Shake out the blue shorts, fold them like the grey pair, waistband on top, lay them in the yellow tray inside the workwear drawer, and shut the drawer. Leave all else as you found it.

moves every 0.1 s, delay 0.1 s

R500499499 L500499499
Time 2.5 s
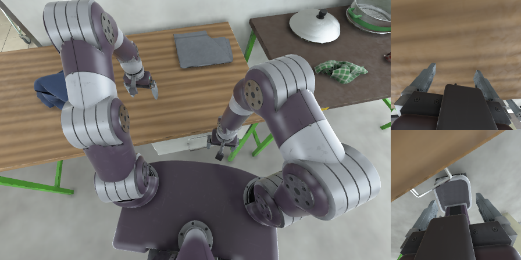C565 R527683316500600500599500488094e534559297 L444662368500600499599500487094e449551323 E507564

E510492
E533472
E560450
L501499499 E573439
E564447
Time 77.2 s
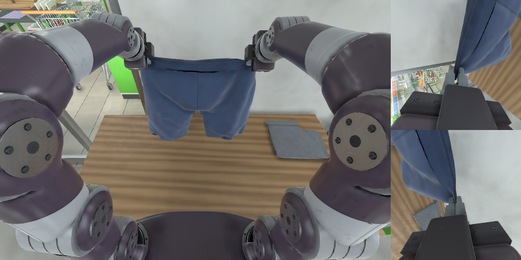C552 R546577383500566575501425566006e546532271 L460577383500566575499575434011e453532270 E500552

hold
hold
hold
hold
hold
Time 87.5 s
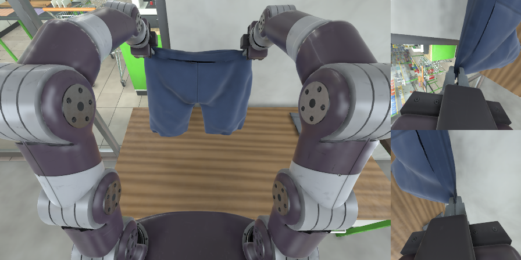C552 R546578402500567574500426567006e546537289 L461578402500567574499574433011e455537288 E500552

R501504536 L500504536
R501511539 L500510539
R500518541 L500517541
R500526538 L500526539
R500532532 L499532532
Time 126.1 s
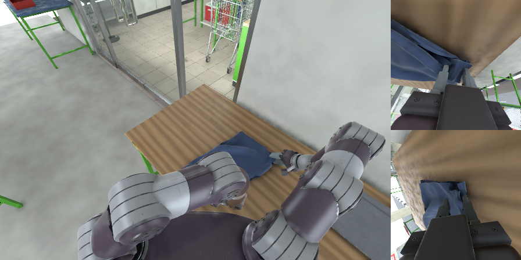C552 R603701361468577556561562450035e602594312 L512703317466587536427500431036e511588286 E500552

R509475486497497495500 L503486496494500494511
R505478489497494493500 L502485498494498494500
R502480491497492491500 L502484499494497494500
R499480492497490490500 L500482501495496494500
R498480492497489489500 L499481502495494494500
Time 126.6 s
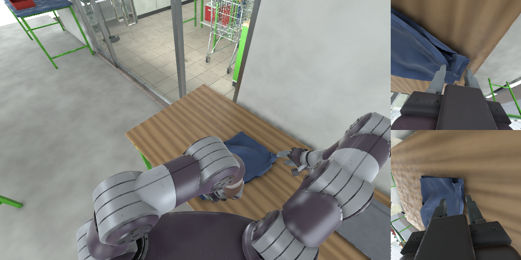C552 R606689355473583549572551453047e600580307 L514695316476593526429501429047e506577288 E500552

R497481491497489489500 L498480503495493493500
R496482491497489488500 L498480505495494493500
R495483491497489488500 L497481506495494493500
R494484491496489488500 L496482507495494494509
R493485492496489488500 L495485507496494494500
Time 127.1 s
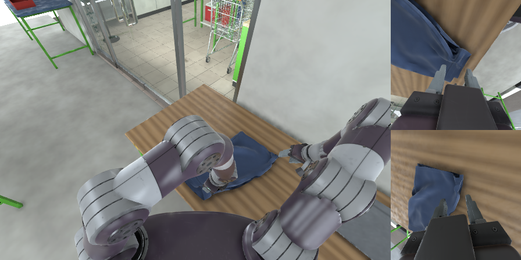C552 R605680351483590540589532467047e593568305 L513685319486598515438503421047e498566292 E500552

R492486492497489488500 L495488507497493495500
R492489492497488488500 L493490508498493497500
R492491492496488488510 L491491508498493498500
R491493493496487490500 L488491508499493498500
R490494494497486492500 L486491507499493499500
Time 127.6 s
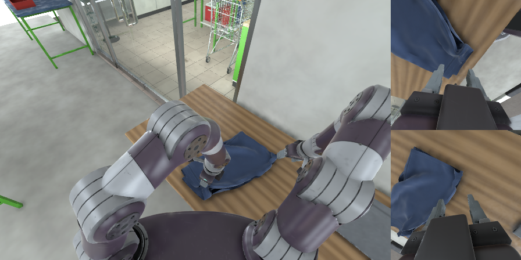C552 R601674348496595532598510485057e584559304 L510679324491599509449503414056e492561296 E500552

R488495495497485494500 L484492507499493499500
R487495496497484495500 L482492507499493499500
R485496498496484496500 L479492507500493499500
R485496500496484496500 L477492507500493499500
R483496501496484496500 L474493506499493498500
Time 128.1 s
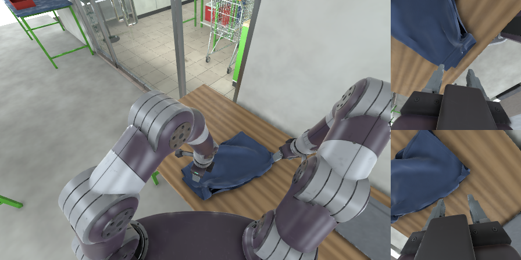C552 R594672346497597524599499517057e577555305 L500675329493600506462503408056e483556298 E500552

R483496502497484496500 L473494507499493498500
R482496503497484496500 L472494507499493499500
R481496504497484496500 L471494507499493499500
R480496505497484496500 L468495506499493499500
R479497506497484496500 L467495506500493499500
